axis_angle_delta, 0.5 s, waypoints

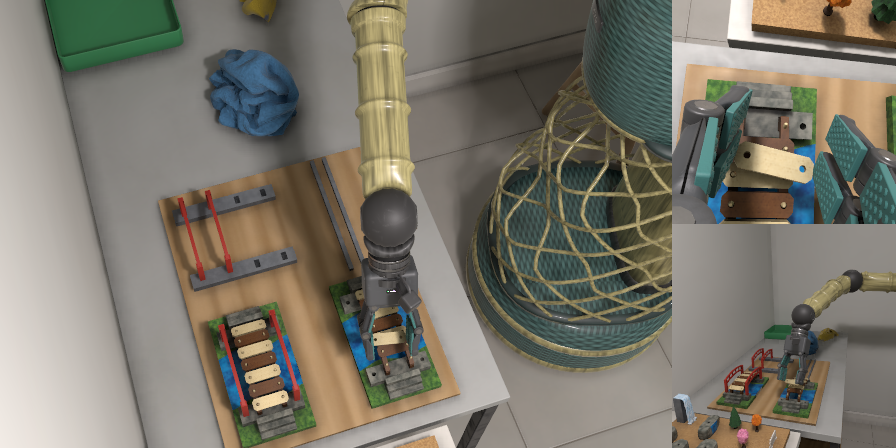R 584 534 916, -4 49 -87, 100 8 0, 57. Camera 711 1081 2299, -3 -48 -88, -100 3 2

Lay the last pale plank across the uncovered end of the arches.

position: -2.1 3.1 -2.2; rotation: -0.18 -0.05 0.98 10.6; gripper: 4.7
